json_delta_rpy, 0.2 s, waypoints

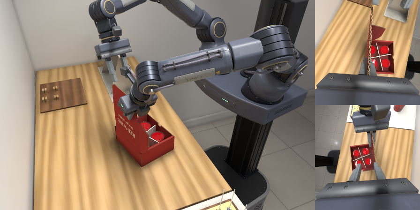R 598 -56 303, -2 42 -91, 100 5 0, 38. L 617 49 210, 4 -49 -87, -100 -8 -1, 2. Base. Camera 895 666 726, -43 -70 -58, -85 52 0

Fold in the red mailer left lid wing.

{"right": {"position": {"x": 16.4, "y": 25.6, "z": 0.8}, "rotation": {"roll": -7.6, "pitch": -0.4, "yaw": 0.0}}, "left": {"position": {"x": -0.7, "y": -0.7, "z": -5.9}, "rotation": {"roll": -0.2, "pitch": 0.2, "yaw": -1.0}, "grip": 0.00}}
